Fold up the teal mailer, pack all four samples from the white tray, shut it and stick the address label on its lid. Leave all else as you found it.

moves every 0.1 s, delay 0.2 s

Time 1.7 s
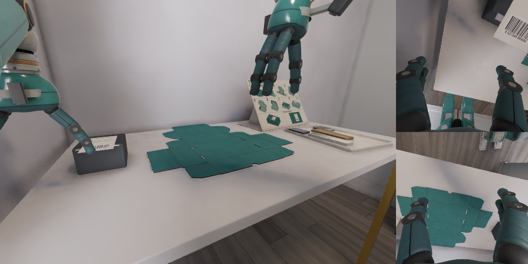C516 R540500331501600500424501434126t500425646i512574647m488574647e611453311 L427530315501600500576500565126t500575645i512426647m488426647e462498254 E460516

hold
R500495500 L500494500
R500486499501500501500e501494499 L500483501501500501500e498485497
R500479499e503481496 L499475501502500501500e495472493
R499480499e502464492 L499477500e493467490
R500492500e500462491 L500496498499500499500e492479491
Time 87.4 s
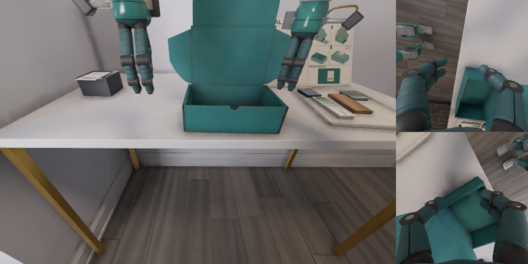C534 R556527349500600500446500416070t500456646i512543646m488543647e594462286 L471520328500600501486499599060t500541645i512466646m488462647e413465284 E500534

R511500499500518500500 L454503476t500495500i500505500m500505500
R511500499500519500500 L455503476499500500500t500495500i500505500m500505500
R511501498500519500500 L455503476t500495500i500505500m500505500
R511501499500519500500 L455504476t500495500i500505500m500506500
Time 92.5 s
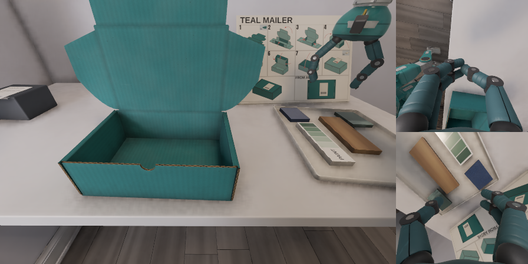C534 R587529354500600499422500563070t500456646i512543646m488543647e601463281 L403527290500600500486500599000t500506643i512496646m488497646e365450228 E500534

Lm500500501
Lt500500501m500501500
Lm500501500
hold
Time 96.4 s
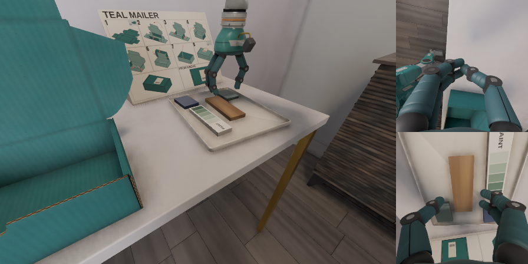C535 R520540364500600500412500453067t500457646i512542646m488541647e581464325 L384526226500600500434500575000t500505644i512496646m488497646e387450153 E467536

R499517499e496504501
R499529499500499500500
R499527499
R499520500
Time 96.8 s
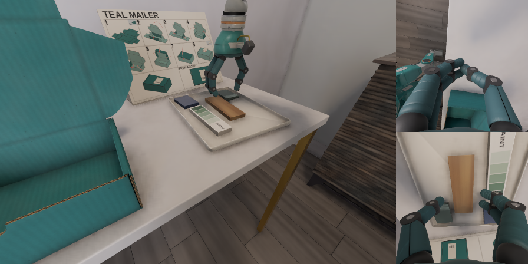C535 R520543364500600500412500453067t500457646i512542646m488541647e580464326 L384526226500600500434500575000t500505644i512496646m488497646e387450153 E467536

R500514500
R500513500
R500508500
R500503500
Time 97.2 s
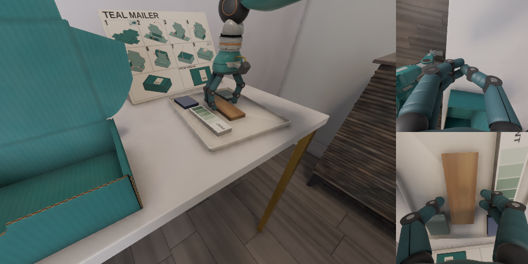C535 R519553364500600500412500452067t500457646i512542646m488541647e578469326 L384526226500600500434500575000t500505644i512496646m488497646e387450153 E467536

Rm500501500
hold
Rt500504500i500496500m500496500
Rt500512500i500488500m500488500
hold
Rt500501500i500499500m500499500
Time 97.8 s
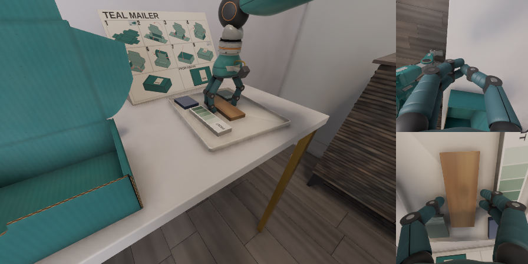C535 R519554364500600500412500452067t500457646i512542646m488541646e578470326 L384526226500600500434500575000t500505644i512496646m488497646e387450153 E467536

Rt500507499i500496500m500496500
Rt500513497i500492498m500492498
R500500500t500517496i500488498m500488498
R501489500t500515497
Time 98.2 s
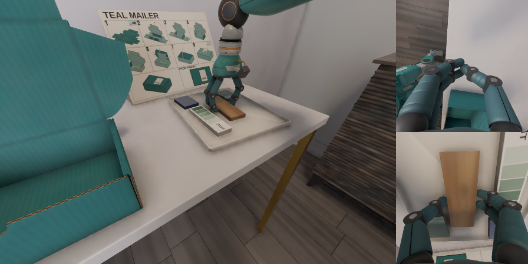C535 R519554364500600500412500452053t500464646i512534646m488534646e578470326 L384526226500600500434500575000t500505644i512496646m488497646e387450153 E467536

R500475500t500516497i500487498m500487498
R500467500
R500469499
R500482499
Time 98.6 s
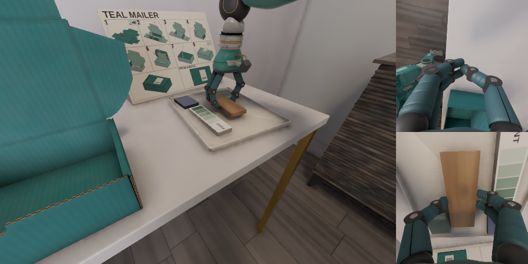C535 R519549364500600500412500452050t500466645i512533646m488533646e579468326 L384526226500600500434500575000t500505644i512496646m488497646e387450153 E467536

R500494500
hold
hold
R490494481500503500500
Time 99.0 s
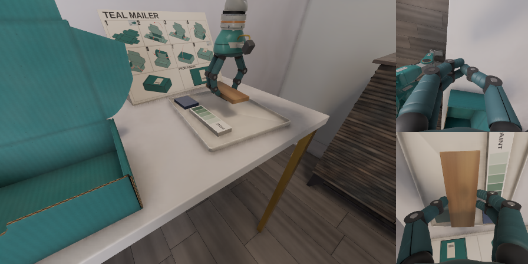C535 R519541364500600500412500452050t500466645i512533646m488533646e581464325 L384526226500600500434500575000t500505644i512496646m488497646e387450153 E467536

R480489462500507500500e501490500
R478490457500512500500e498490501
R480493461499516500500
R480494463499518500500
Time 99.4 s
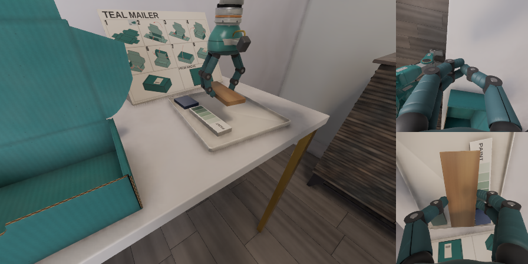C535 R514538353500600500409500459050t500466645i512533646m488533646e581462325 L384526226500600500434500575000t500505644i512496646m488497646e387450153 E467536

R480494464499519500500
R479495464499519500500
R477495464500518500500
R477495465500518500500
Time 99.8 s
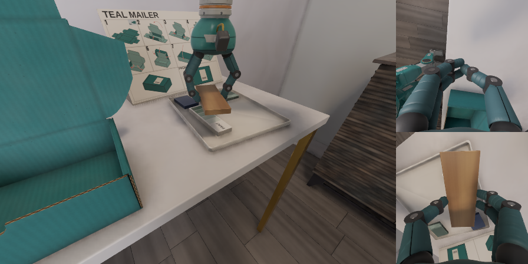C535 R506535337500600500401500485050t500466645i512533646m488533646e579461326 L384526226500600500434500575000t500505644i512496646m488497646e387450153 E467536

R476495465499519500500
R475495466499519500500
R474495467500518500500e471499503
R473495468500518500500
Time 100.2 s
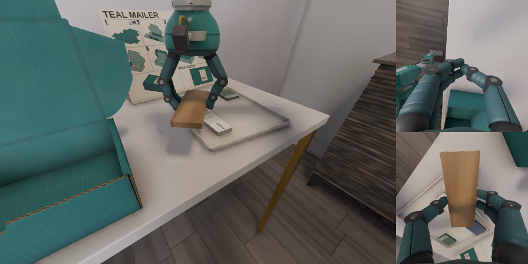C535 R496533321500600500401500513050t500466645i512533646m488533646e570462328 L384526226500600500434500575000t500505644i512496646m488497646e387450153 E467536

R471495469499519500500
R470496470499519500500
R469495471500518501500
R469496472500518501500
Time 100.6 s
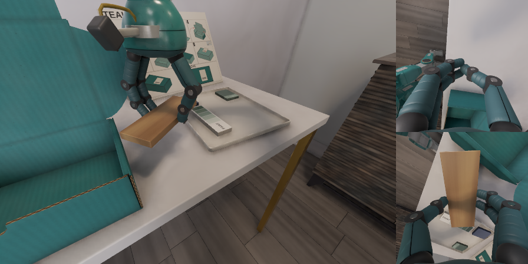C535 R484531307500600500408500540050t500466645i512533646m488533646e557462328 L384526226500600500434500575000t500505644i512496646m488497646e387450153 E467536

R467496473500519500500
R466497475500519500500
R465497477500518500500
R463498479500518501500e461499486
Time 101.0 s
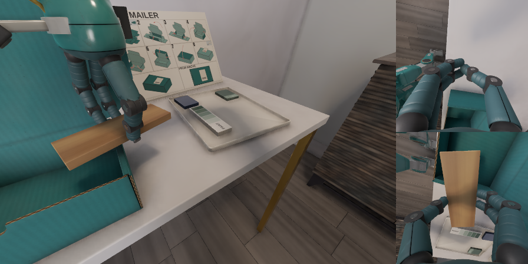C535 R470529295500600500423500563050t500466645i512533646m488533646e540464326 L384526226500600500434500575000t500505644i512496646m488497646e387450153 E467536

R461498480500517501500
R457500480500513500500
R456505482500508500500
R467521488500504501500
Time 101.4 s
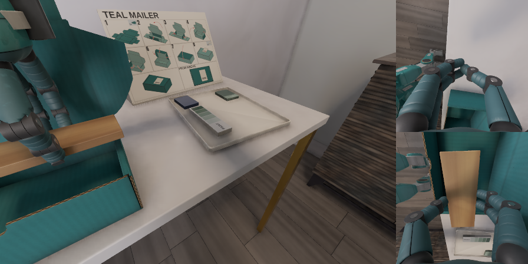C535 R454528285500600500442500581050t500466645i512533646m488533646e523464319 L384526226500600500434500575000t500505644i512496646m488497646e387450153 E467536

R482538495
R493547499
R498546501e497523494
R500537500
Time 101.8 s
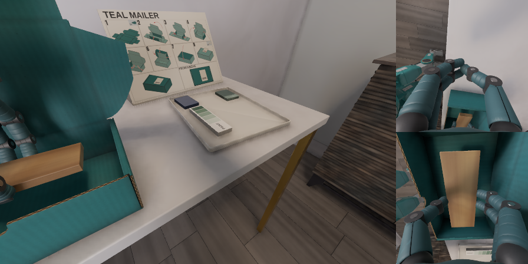C535 R441540281500600500446500584050t500466645i512533646m488533646e510470310 L384526226500600500434500575000t500505644i512496646m488497646e387450153 E467536

R501526500
R501514500
hold
hold
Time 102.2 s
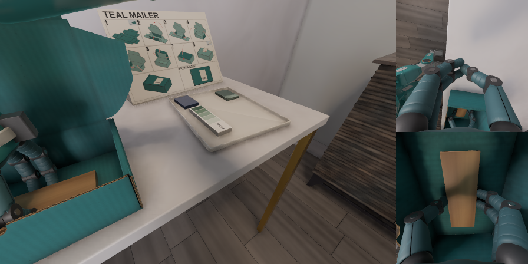C535 R441554280499600500446500584050t500466645i512533646m488532646e509479308 L384526226500600500434500575000t500505644i512496646m488497646e387450153 E467536

hold
Rt500512498i500491499m500491499
Rt500504500i500497500m500497500
Rt500499500i500501500m500501500
R500497500t500498500i500502500m500502500
R500479500t500496500i500503500m500503500
R500457500t500496500i500504500m500504500
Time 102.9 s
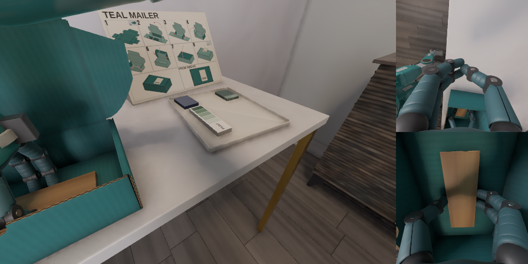C535 R441554281499600500446500584051t500465646i512534647m488533646e509479308 L384526226500600500434500575000t500505644i512496646m488497646e387450153 E467536

R502447500t500495500i500505500m500505500
R507450501500500499500t500497500e505470508
R523465505500498499500m500503500e518476515
R539481511500495499500
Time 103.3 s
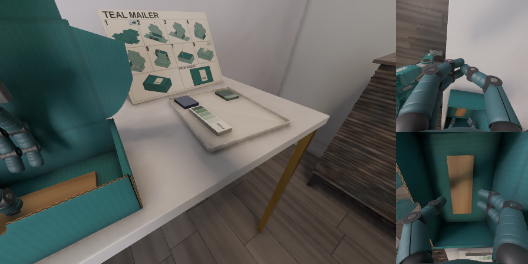C535 R442539281499600500446499584060t500461646i512538647m488537646e510471310 L384526226500600500434500575000t500505644i512496646m488497646e387450153 E467536

R547492517500490500500
R548496520499485500500
R546499523499482499500
R543501526500481499500
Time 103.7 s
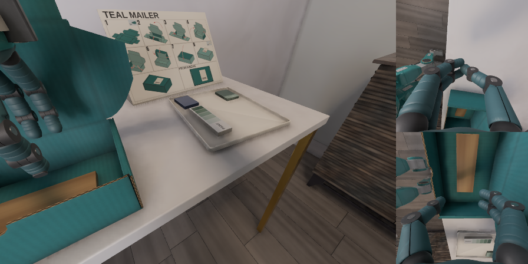C535 R456528285499600501439499580063t500459646i512540646m488540646e522464319 L384526226500600500434500575000t500505644i512496646m488497646e387450153 E467536

R542502529500482499500e547494511
R541502532500482499500e548493508
R539503534500482499500e547494505
R536504535500482500500
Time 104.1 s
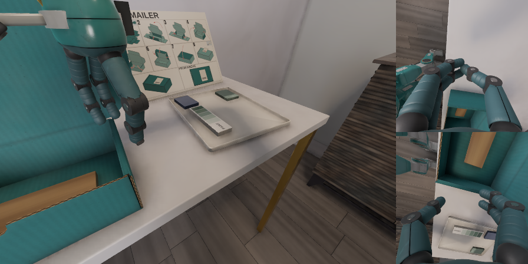C535 R475528297499600500420499560064t500459646i512540646m488540646e544463327 L384526226500600500434500575000t500505644i512496646m488497646e387450153 E467536

R534503538500481500500
R533503539500481499500
R531504541500482499500
R529505542500482500500
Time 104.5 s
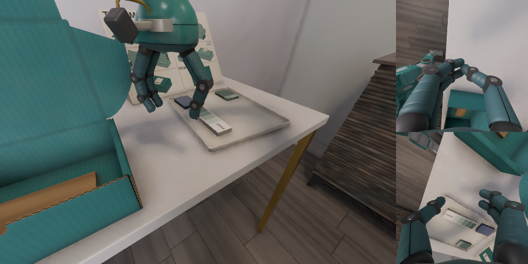C535 R491530313499600500407499536064t500459646i512540646m488540646e564461328 L384526226500600500434500575000t500505644i512496646m488497646e387450153 E467536

R527505544500481500500
R525505545501481500500
R523505545501482500500e513497497
R522504545500482500500e508498498
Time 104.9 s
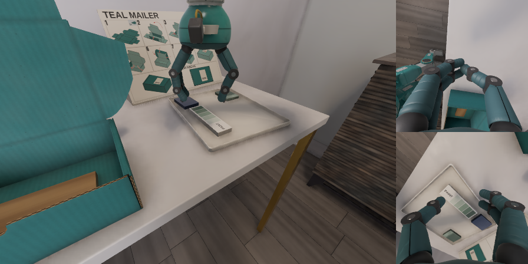C535 R504532331500600499400500509064t500459646i512540646m488540646e577460326 L384526226500600500434500575000t500505644i512496646m488497646e387450153 E467536

R520505546500481500500e503501499
R519505548501481500500
R518506548501481500500
R516506548501482500500
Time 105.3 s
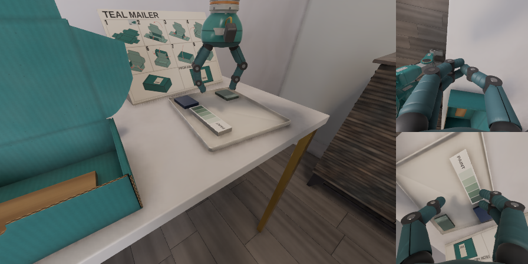C535 R513534352499600499402499481064t500459646i512540646m488540646e581460325 L384526226500600500434500575000t500505644i512496646m488497646e387450153 E467536

R514506549501483500500
R513506548501486500500
R511507544501492500500
R508508539
